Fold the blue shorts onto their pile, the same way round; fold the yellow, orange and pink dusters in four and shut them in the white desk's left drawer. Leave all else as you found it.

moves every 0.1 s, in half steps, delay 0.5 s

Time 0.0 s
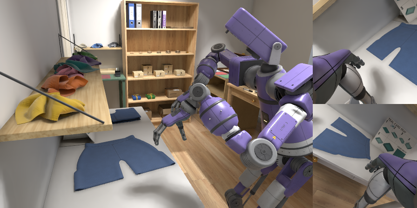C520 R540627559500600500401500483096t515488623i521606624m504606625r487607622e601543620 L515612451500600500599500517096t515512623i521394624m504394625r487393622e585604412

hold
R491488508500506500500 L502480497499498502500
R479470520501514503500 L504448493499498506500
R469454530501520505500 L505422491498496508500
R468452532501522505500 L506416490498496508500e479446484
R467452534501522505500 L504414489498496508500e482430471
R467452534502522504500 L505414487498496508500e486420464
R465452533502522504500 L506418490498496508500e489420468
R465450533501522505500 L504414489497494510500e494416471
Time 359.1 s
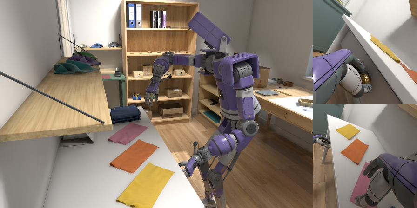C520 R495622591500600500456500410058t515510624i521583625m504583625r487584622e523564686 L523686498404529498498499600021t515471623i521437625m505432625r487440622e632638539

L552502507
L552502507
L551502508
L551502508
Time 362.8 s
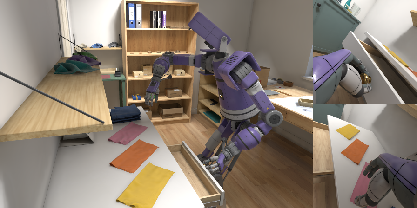C520 R496622591500600500456500410058t515510624i521583625m504583625r487584622e523564686 L567686511404529497497500600021t515470623i521437625m505432625r487440622e664623541

L528502504
L528502504
L526500503
L526500503
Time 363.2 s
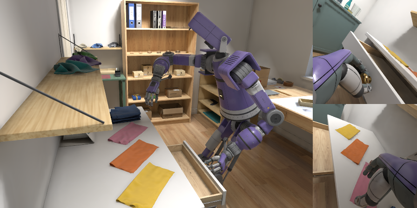C520 R496622591500600500456500410058t515510624i521583625m504583625r487584622e523564686 L569686512404529497497500600021t515470623i521437625m505432625r487440622e666622541

L526502503
L526502503
L526502503
L528502504
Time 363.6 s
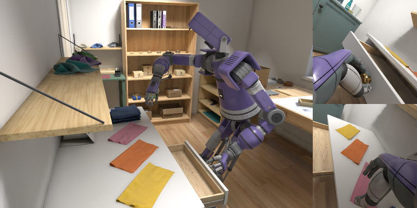C520 R496622591500600500456500410058t515510624i521583625m504583625r487584622e523564686 L572686512404529497497500600021t515470623i521437625m505432625r487440622e667621541

L528502504
L528502504
L526500503
L526500503
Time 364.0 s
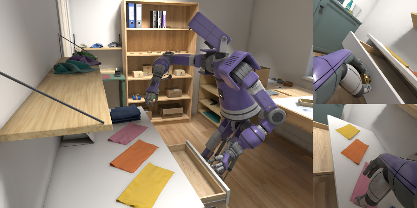C520 R496622591500600500456500410058t515510624i521583625m504583625r487584622e523564686 L574686513404529497497500600021t515470623i521437625m505432625r487440622e668620541

L528502504
L528502504
L528502504
L526500503
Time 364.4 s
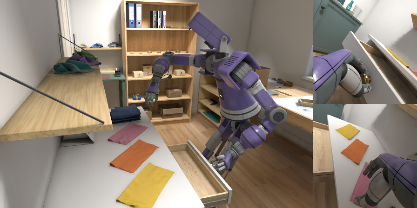C520 R496622591500600500456500410058t515510624i521583625m504583625r487584622e523564686 L577686514404529497497500600021t515470623i521437625m505432625r487440622e669619541

L526500503
L525502505
L528502504
L528500504
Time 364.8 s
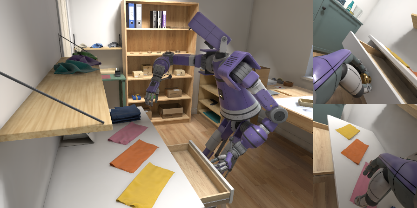C520 R496622591500600500456500410058t515510624i521583625m504583625r487584622e523564686 L579686514404529497497500600021t515470623i521437625m505432625r487440622e670618541

L528500504
L525502505
L525502505
L523500504
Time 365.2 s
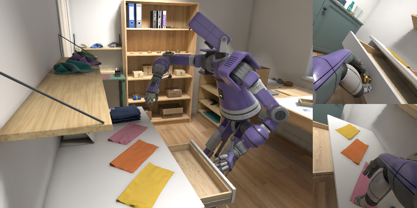C520 R496622591500600500456500410058t515510624i521583625m504583625r487584622e523564686 L581686515404529497497500600020t515470623i521437625m505432625r487440622e671617541

hold
hold
hold
L502500501500500500500
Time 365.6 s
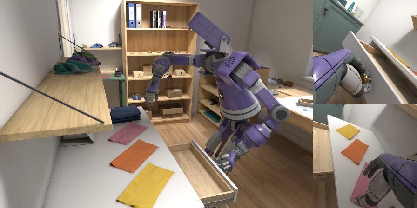C520 R496622591500600500456500410058t515510624i521583625m504583625r487584622e523564686 L584686516404529497497500600020t515470623i521437625m505432625r487440622e672616542

hold
hold
Lt504470488i499520493m500511497r500502500
hold
L500500500500500500500
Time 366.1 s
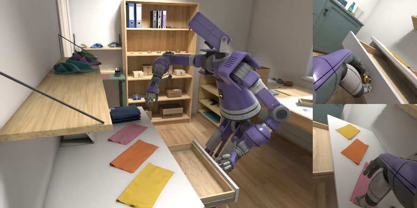C520 R496622591500600500456500410058t515510624i521583625m504583625r487584622e523564686 L585686516404529497497500600020t515470623i521437625m505432625r487440622e672616542

hold
hold
hold
L503502499t503480493i500513496m500506498
L510502499501496498500t501495499i500503500m500501500
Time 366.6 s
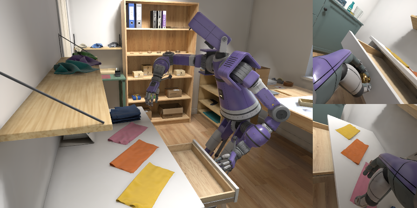C520 R496622591500600500456499410058t515510624i521583625m504583625r487584622e523564686 L584686516404528498498500600016t515469623i520439625m505435625r487441622e672616541

L514502499501494498500t500501500i500499500m500499500r500499500
L514502499t500501500i499499500r500498500
Lt500501499i499499499m500499499r500497500
Lt500501499i499499499m500499499r500497500
Lt499506500i500494500m500495499r500490500
Lt500512500i500487499m500489498r500484500
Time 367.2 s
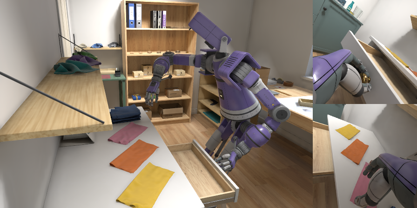C520 R496622591500600500456499410058t515510624i521583625m504583625r487584622e523564686 L584686516404529498498500600019t515470624i521438625m505434626r487441622e672615541

L506502501t500519500i500481499m499484498
Lt500512500i500484499m499488499r500488500
Lt500505500i500494500m500497500r500493500
Lt500499501i500501501m500502501r500495500
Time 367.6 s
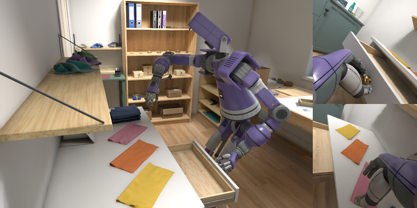C520 R496622591500600500456500410058t515510624i521583625m504583625r487584622e523564686 L585686516404529497497500600026t515473623i520434625m505431626r487438622e673615542

Li500504501m500503501
L498500499
hold
L498500499
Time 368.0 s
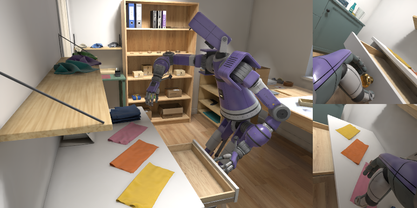C520 R496622591500600500456499410058t515510624i521583625m504583625r487584622e523564686 L586686516404529496496500600058t515489624i521416625m504416624r487422622e673615542

hold
L497500501
hold
hold
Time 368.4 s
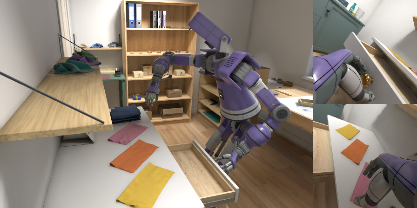C520 R496622591500600500456499410058t515510624i521583625m504583625r487584622e523564686 L586686516404529496496500600055t515488625i521418625m504418625r487418622e673615542

L498500499
Li501500500
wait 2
L525492510
L546480517497504501500i501499500
L541464512491514495500i500499500
L513450501483524490500
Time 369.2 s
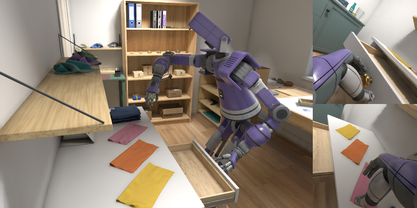C520 R496622591500600500456499410058t515510624i521583625m504583625r487584622e523564686 L586686516404529496496500600055t515488625i521419625m504418625r487418622e673615542

L498442496478530490500
L495440497476532489500
L496438495476532489500
L496440495477530487500
L496440495479530488500
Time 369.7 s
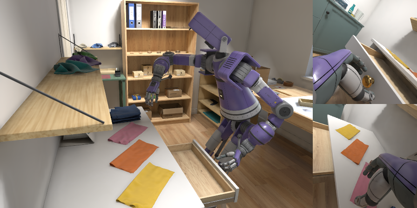C520 R496622591500600500456499410058t515510624i521583625m504583625r487584622e523564686 L592682518405530499500502600055t515488625i522418625m504418625r487418622e677610541

L495438497478530490500
L495438497478530490500
L492442498476530489500
L483454497476530489500e487442446
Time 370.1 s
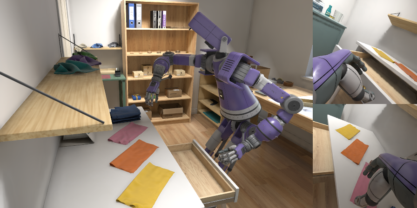C520 R496622591500600500456499410058t515510624i521583625m504583625r487584622e523564686 L591670518409539514522517596055t515488625i521418625m504418625r487418622e682598531

L472466496478530490500e482456448
L465472496479530488500
L464474495479530488500
L464478498479530488500e486480476
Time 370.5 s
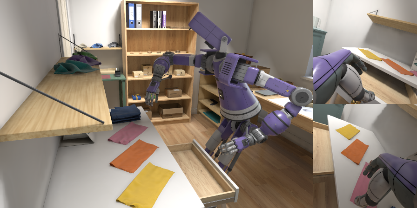C520 R496622591500600500456500410058t515510624i521583625m504583625r487584622e523564686 L591657517418551527546529584055t515488625i521418625m504418625r487418622e684581518

L463476497478530490500e494486487
L464476495476530489500e496488491
L464476495476530489500e488488481
L464478498477530487500e485488478
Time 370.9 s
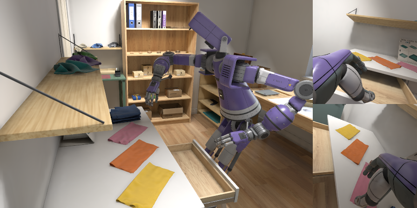C520 R496622591500600500456499410058t515510624i521583625m504583625r487584622e523564686 L586651517429561534563536568055t515488625i521418625m504418625r487418622e681574510

L464476498479530488500e482492476
L471482497483524490500e483494478
L478486499488518493500e488498484
L484490500490514494500e491498488
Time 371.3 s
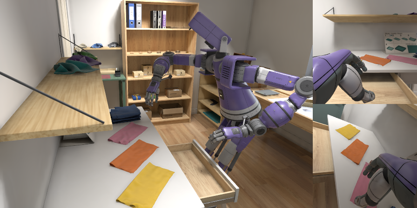C520 R496622591500600500456499410058t515510624i521583625m504583625r487584622e523564686 L579646517442572537579539547055t515488625i521418625m504418625r487418622e678570506

L482486499489514496500e489498487
L484492500490514494500e487500486
L482490499491514495500e484500484
L484490500491512495500e486498485
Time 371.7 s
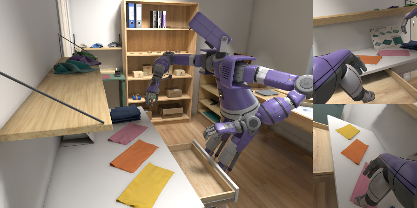C520 R496622591500600500456499410058t515510624i521583625m504583625r487584622e523564686 L573642516456582536589538524055t515488625i521418625m504418625r487418622e675569502

L484490500491512495500e484498484
L484490500490514494500e482498483
L478486499486520492500e475498476
L468480500481526489500e462498466
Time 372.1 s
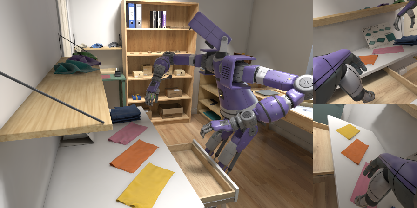C520 R496622591500600500456500410058t515510624i521583625m504583625r487584622e523564686 L569640516464587534593535511055t515488625i521418625m504418625r487418622e671568498

L462478499477530487500e457506463
L462478499477530487500e455518467
L464478498477530487500e454522471
L463478500476530489500e445520468
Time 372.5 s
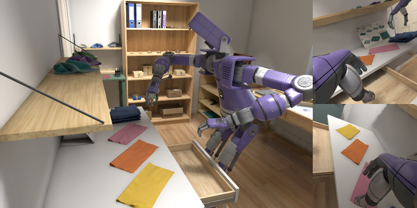C520 R496622591500600500456500410058t515510624i521583625m504583625r487584622e523564686 L567638516469590531595532501055t515488625i521418625m504418625r487418622e669568495

L463478500476530489500e437510466
L465478501477530487500e429494463
L463478500477532487500
L467480502479528488500
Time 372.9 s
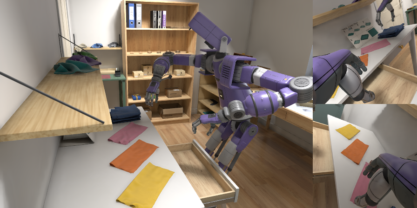C520 R496622591500600500456500410058t515510624i521583625m504583625r487584622e523564686 L560634515482596523595523478055t515488625i521418625m504418625r487418622e660569489

L478486501488518493500
hold
hold
hold
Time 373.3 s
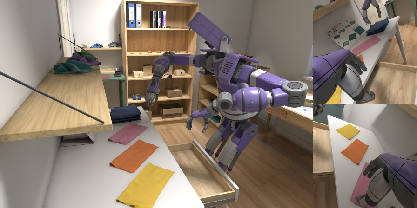C520 R496622591500600500456500410058t515510624i521583625m504583625r487584622e523564686 L552629515495600507588508453055t515488625i521418625m504418625r487418622e643570480

hold
hold
hold
L502502501
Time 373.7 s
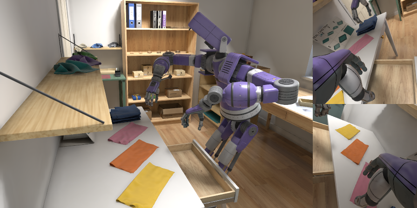C520 R496622591500600500456500410058t515510624i521583625m504583625r487584622e523564686 L549627515500600500582500443055t515488625i521418625m504418625r487418622e637567478

hold
hold
hold
hold
B500503500
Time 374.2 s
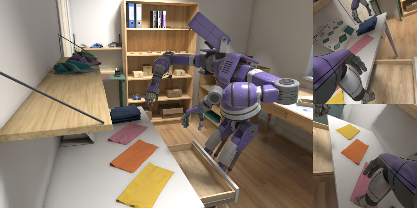C520 R496622591500600500456499410058t515510624i521583625m504583625r487584622e523564686 L549627515500600500582500443055t515488625i521418625m504418625r487418622e637568478

B500506500
B500510500
B501513500
B501517500
B501520500
B501522501
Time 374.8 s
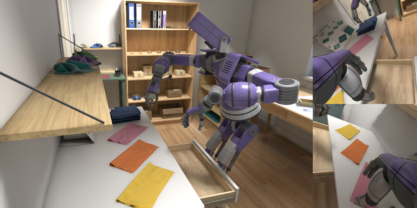C520 R496622591500600499456499410058t515510624i521583625m504583625r487584622e523564685 L549627514500600500582500443055t515488625i521418625m504418625r487418622e638568477

B502525501
B502528500
B502531500
B502533500
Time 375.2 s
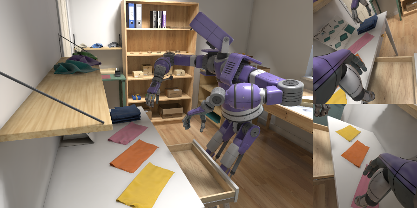C520 R498622584500600500456499410058t515510624i521583625m504583625r487584622e525564678 L551627508500600500582500443055t515488625i521418625m504418625r487418622e639568470

B502534501
B502536500
B502537500
B502539500
